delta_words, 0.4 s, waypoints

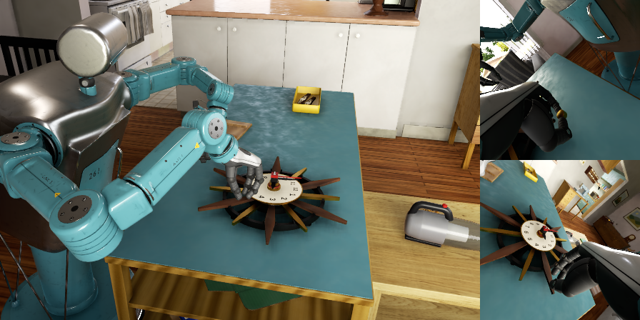R 13 512 807, 0 100 0, 84 0 54, 7, tips 15 36 124, 24 58 125, 6 57 125. L -99 614 1157, -1 100 1, 23 0 97, 4, tips 18 -33 106, 19 -60 108, 7 -44 68. Base. Camera 655, 1 47 88, 100 -1 0

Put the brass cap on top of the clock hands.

R right 0 close 1t500500500i500500500m500500500 L right 64 up 55 near 50 ccw 24 close 4t500498499i500504498m500500499 B500500500
